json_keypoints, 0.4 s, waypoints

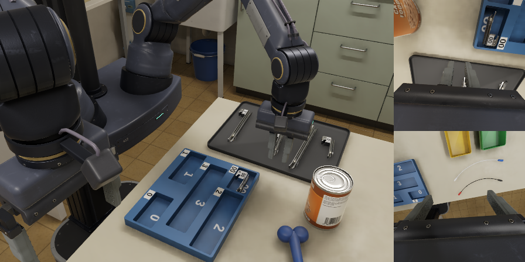R 485 -444 1070, 0 0 -100, 0 -100 0, 110. L 555 34 884, -1 0 -100, -99 -16 1, 21. Camera 765 -590 1419, -46 66 -59, 82 57 -1
{"right": {"points": [485.7, -443.8, 1190.0, 485.5, -378.6, 1070.1, 485.5, -508.6, 1069.9]}, "left": {"points": [555.8, 33.8, 1003.8, 534.8, 30.5, 883.9, 575.3, 37.2, 883.7]}}

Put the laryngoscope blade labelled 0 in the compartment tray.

{"right": {"points": [485.4, -443.7, 1190.1, 485.3, -378.7, 1070.1, 485.3, -508.7, 1070.1]}, "left": {"points": [627.5, 180.1, 1002.2, 607.2, 175.3, 882.3, 647.2, 184.5, 882.1]}}
